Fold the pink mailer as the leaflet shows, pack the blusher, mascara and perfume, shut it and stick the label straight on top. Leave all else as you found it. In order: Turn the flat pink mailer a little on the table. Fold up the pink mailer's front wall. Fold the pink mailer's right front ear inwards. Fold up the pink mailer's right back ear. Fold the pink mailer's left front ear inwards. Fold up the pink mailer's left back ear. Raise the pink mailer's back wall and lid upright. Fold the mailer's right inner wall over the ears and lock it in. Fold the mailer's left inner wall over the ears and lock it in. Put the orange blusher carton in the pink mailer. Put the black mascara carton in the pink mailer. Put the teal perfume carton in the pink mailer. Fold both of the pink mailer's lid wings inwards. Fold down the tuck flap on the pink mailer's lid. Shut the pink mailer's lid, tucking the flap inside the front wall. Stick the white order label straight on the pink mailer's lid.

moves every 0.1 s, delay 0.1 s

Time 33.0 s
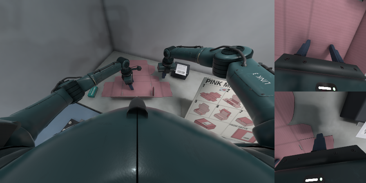C555 R552638374505600499600495500000e576551313 L493642361521598501499501400065e433579304 E500556

R499515502
R500510502
hold
hold
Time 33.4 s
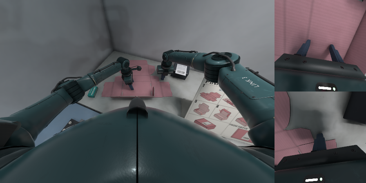C555 R552644375505600500600495498000e572556313 L493642361521598501499501400065e433579304 E500556

hold
hold
R501503501
R500504501
R500505501
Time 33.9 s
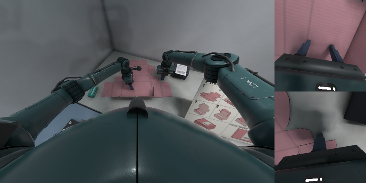C555 R552645375505600500600495498000e572556313 L493642361521598501499501400065e433579304 E500556

hold
R500505502
hold
hold
R497505503
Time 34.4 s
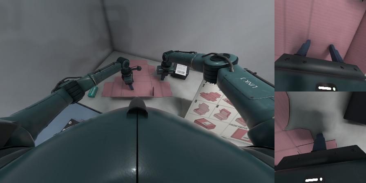C555 R552645375505600500600495498000e572556313 L493642361521598501499501400065e433579305 E500556

R494504503
R490504504
R487503505
R487503504
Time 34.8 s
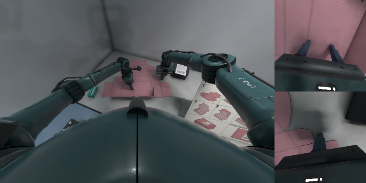C555 R551645376505600500600495498000e570557313 L493642361521598501499501400065e433579305 E500556

R491501503
R494498503500499500500
R494494502500498500500
R493490502
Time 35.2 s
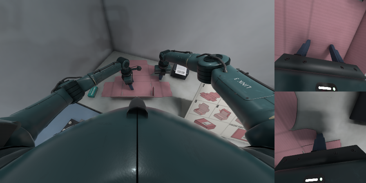C555 R548644376506600499600494499000e567557313 L493642361521598501499501400065e432579305 E500556

R491489502
R489488502
R487487502
R483485502
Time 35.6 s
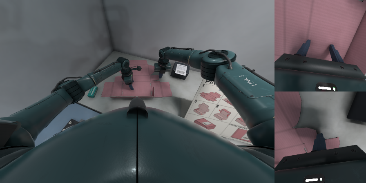C555 R546639377507600500600493500000e569554314 L493642361521598501499501400065e432579305 E500556

R480484502e496487504
R476485502
R473489502500499503500
R471495502500499506500
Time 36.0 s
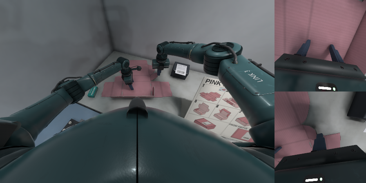C555 R541631377507600500600493500000e568548315 L493642361521598501499501400065e433579305 E500556

R471501501499499507500
R473506501499500507500
R474507502500500508500
R478512502500500508500
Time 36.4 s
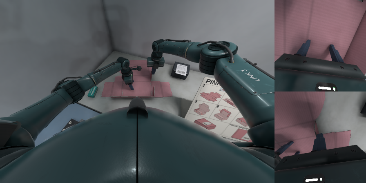C555 R530629376499600499600501501000e564549315 L493642361521598501499501400065e433579304 E500556

R480516502500500507500
R484520501500500505500
R487521502
R492520502500500500500
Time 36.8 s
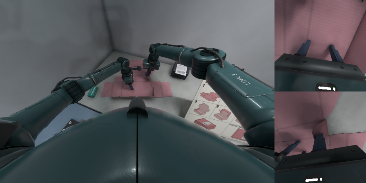C555 R521635376489599500599511500000e559554314 L493642361521598501499501400065e433579304 E500556

R495518502500500498500
R498516502500500496500
R498512502500500494500
R499505502
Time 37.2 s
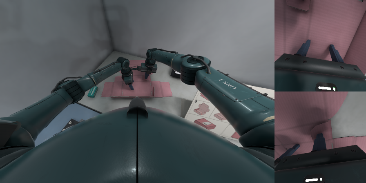C555 R518642376491600500600509500000e550559313 L493642361521598501499501400065e433579304 E500556

R500496502500500498500
R500482502
R501468501500499500540e529471511 L499517497
R502462499500496500540e529466510 L499511497
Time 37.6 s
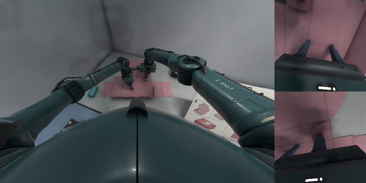C555 R518639376495600500600505500000e550558313 L493642361521598501499501400065e433579304 E500556

R501466496499491501540 L498502496499501501515
R497479490500480502540 L495488493
R493492484502469503540 L490473490499500502500
R491499481503463503540 L486461488500500503500
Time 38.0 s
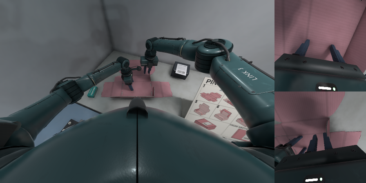C556 R518625374494600500599506516025e561546315 L492640359520598500498500400074e430578303 E500556

R491501481503461504500e516497499 L483460484500500504500
R491504482504461504500e515498498 L483468477500500504500
R492506483505461503500e514502497 L484478469499500504500
R492510485505461503500e508507498 L485489461499500504500
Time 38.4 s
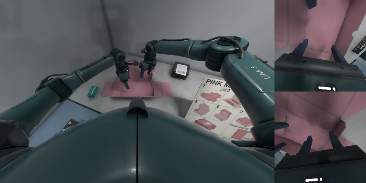C556 R514625366488599500574509566061e569544314 L486625352515599501499501400080e420575303 E500556

R492515488505461504500e505510498 L485496456499500504500
R493520489506462504500 L485499454499500504500
R493524489507464503500 L486500453499500504500
R493526492505474502500 L485502454499500504500
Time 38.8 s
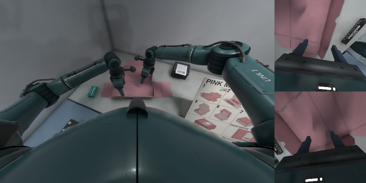C556 R511630360482598499526505596065e572548313 L479621334510600500499500400080e409576297 E500556

R495527494503485501500 L484506455499500504500
R498523497 L483511461500499504500
R500517499 L484515467500499504500
R500513501500500500500 L485521479499500504500
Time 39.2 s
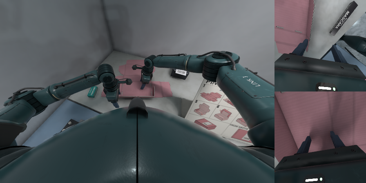C556 R509641358480598499500501600065e571555312 L472623316504600501500501400080e400578289 E500556

R499512500 L487524490499500503500
R500514500 L492517497
R500517500e495505499 L497507500
L499502502
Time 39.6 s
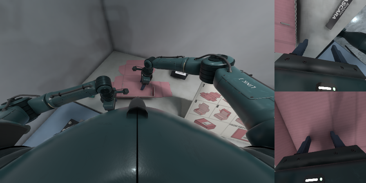C555 R509643358480598499499501600066e569557313 L467631310500600500500500400080e396579285 E500556

hold
hold
hold
hold
hold
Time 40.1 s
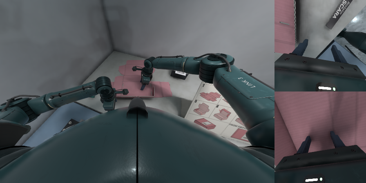C555 R509643359480598498499502600066e569557313 L466632311500600500500500400080e396580285 E500556

L500501503
L501501504
hold
L500501503
hold
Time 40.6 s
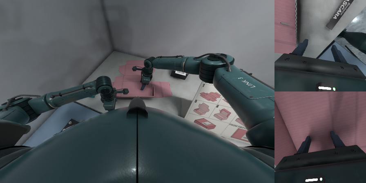C555 R509643359480598498499502600066e569557313 L467632311500600500500500400080e396580285 E500556

hold
L491503505
L483506510
L482506518
L486505524
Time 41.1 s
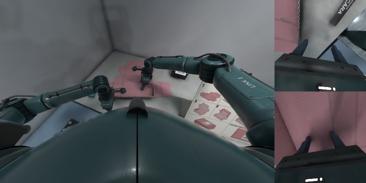C555 R509643359480598498499501600066e569557313 L462633314500600500500500400080e394578284 E500556

L493503528
L498502529
L503501530
L506501529
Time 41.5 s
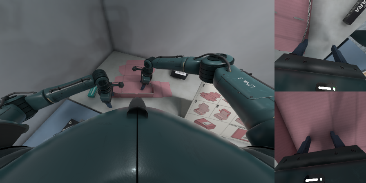C555 R509643359480598498499501600066e569557313 L460634325500600500500500400079e394577286 E500556

L511501526
L516501524
L521501519
L524501513
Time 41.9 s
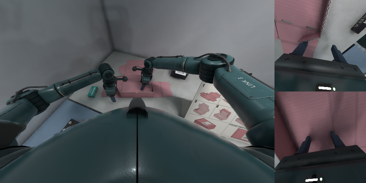C555 R509643359480598498499501600066e569557313 L465634334500600500500500400079e402577292 E500556

L526501505
L526502499500500500460
L521502496500500500460
L514502497500500500460
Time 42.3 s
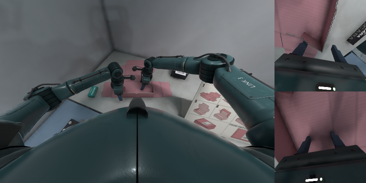C555 R509643359480598498499501600066e569557313 L476633335500600500500500400075e411579297 E500556

L508502499499500499460
L505502500499501499460
L503502501500500500461
L502502502500500500500
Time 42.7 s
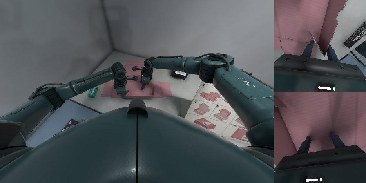C555 R509643359480598498499501600066e569557313 L479633334500600500500500400039e413580297 E500556

hold
hold
hold
L500502502499500500540
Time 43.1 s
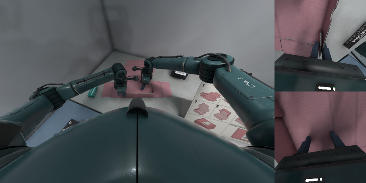C555 R509643359480598498499501600066e569557313 L480633334500600501500501400013e414580297 E500556

L499502502499500500540
L499502502500500500540
L500502502500500500540
L500502502499500500539
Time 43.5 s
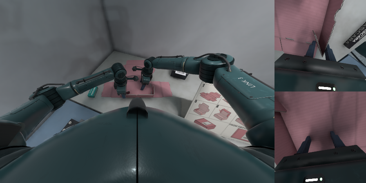C555 R509643359480598498499502600066e569557313 L480634334500600501500501400036e414580297 E500556

hold
L500501502500500500500
hold
hold
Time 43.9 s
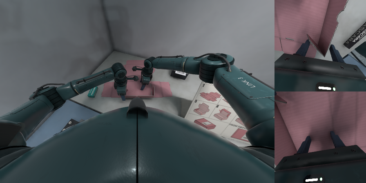C555 R509643359480598498499501600066e569557313 L480634334500600501500501400070e414580297 E500556

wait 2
L499502502
L498502503
L496501504
L493501504
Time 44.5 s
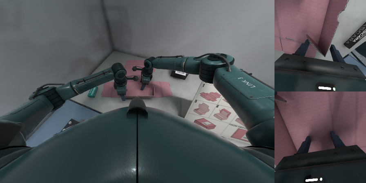C555 R509643359480598498499501600066e569557313 L479634335500600501500501400070e414580297 E500556

L487501506e491495499
L482502507e487493498
L475501507
L471501507
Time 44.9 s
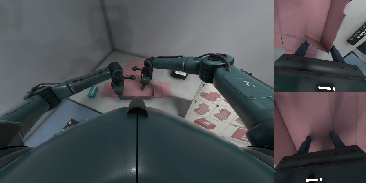C555 R509643359480598498499502600066e569557313 L474634336500600500500500400070e410578297 E500556

L471500513
L475500520500498500460
L479499528500488500460
L483500533499477501460
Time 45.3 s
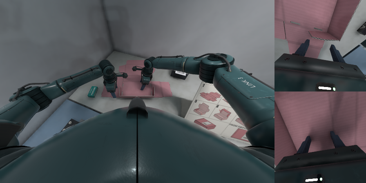C555 R509643359480598498499501600066e569557313 L463633341500600501501501400067e403576295 E500556

L485500535499466502460
L486500535500458502460
L486500534501455502460
L487501532501455502500
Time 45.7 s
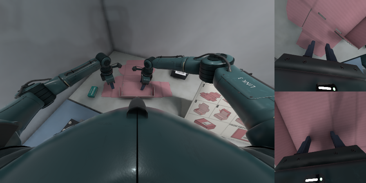C555 R509643359480598498499501600066e569557313 L456632355498600500546501411031e408575298 E500556

L489502530501457502500
L490504529501459502500
L491507531502459502500
L493511532502460502500
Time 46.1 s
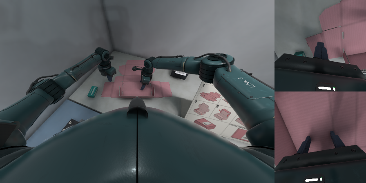C555 R509643359480598498499501600066e569557313 L451632367496600499590503456000e416574303 E500556

L496516525501471501500
L499521516501484500500
L500522509501493500500
L501519504
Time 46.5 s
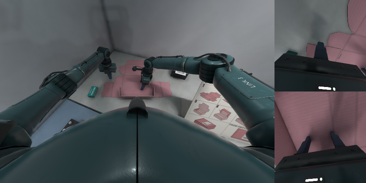C555 R509643359480598498499501600066e569557313 L449638377495600499600505498000e428572307 E500556

L500514502
L500510501
L500506501
hold
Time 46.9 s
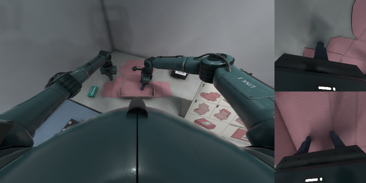C555 R509643359480598498499501600066e569557313 L450643378495600500600505500000e431573308 E500556

hold
L503505501
L506505501
L511504501
L515503501
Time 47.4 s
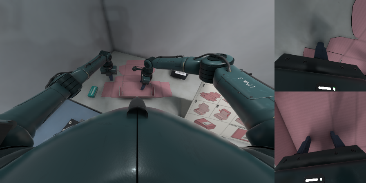C555 R509643359480598498499501600066e569557313 L450643378494600500600506501000e431573308 E500556

L512502501
L508501501
L505497502
L506492502
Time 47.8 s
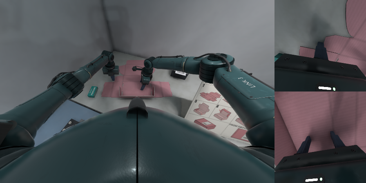C555 R509643359480598498499502600066e569557313 L454643377494600500600506501000e433573308 E500556

L508488502
L509488502
L512487502
L514486502e499494504
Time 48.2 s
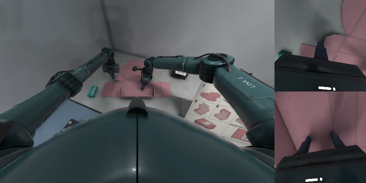C555 R509643359480598498499501600066e569557313 L455638378494600500600506501000e432572308 E500556

L518484502
L521484502
L525487502
L527491502500501496500
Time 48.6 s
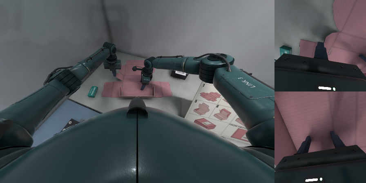C555 R509643359480598498499501600066e569557313 L460630378494600500600506501000e432570310 E500556

L529497503500501494500
R500517500 L527502503499500493500
L525504503500500492500
L524508502500500492500
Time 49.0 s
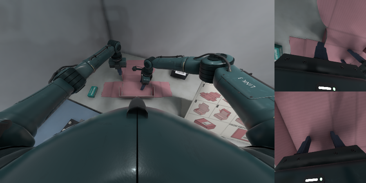C555 R509643359480598498499501600066e569557313 L471627378502600500600498500000e437569311 E500556

L522514502500500493500
L519518502500500494500
L514521502500500496500
L511522502
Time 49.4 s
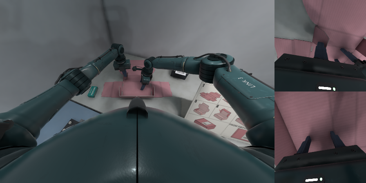C555 R509643359480598498499501600066e569557313 L480633377511599500599489500000e442570310 E500556

L507521502500500502500
L504519502500500504500
L502515502499500504500
L501509502499500504500
